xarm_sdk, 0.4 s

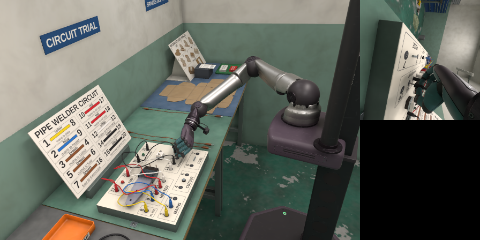R 506 259 849, 56 63 -54, -74 67 0, 0, tips 18 35 106, 19 56 108, 7 45 64, -10 43 57, -22 42 52. Base. Camera -59 1083 1591, 46 -73 -50, -86 -50 -7
arm.set_servo_cartesian([506.2, 259.4, 848.9, 179.8, 57.1, -132.1])
arm.set_gripper_position(4)
arm.move_thumb(18.0, 34.9, 106.1)
arm.move_index(18.7, 55.8, 107.9)
arm.move_middle(6.7, 44.9, 63.9)
arm.move_ring(-10.1, 42.8, 56.8)
arm.move_little(-21.9, 41.7, 51.9)
base.move(0.0, 0.0, 0.0)

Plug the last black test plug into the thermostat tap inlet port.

arm.set_servo_cartesian([504.9, 257.5, 844.9, 179.8, 57.1, -132.1])
arm.set_gripper_position(0)
arm.move_thumb(18.2, 39.3, 104.1)
arm.move_index(19.5, 52.1, 105.9)
arm.move_middle(6.8, 44.9, 64.0)
arm.move_ring(-10.3, 42.5, 57.0)
arm.move_little(-21.6, 41.6, 51.4)
base.move(0.0, -0.1, 0.0)
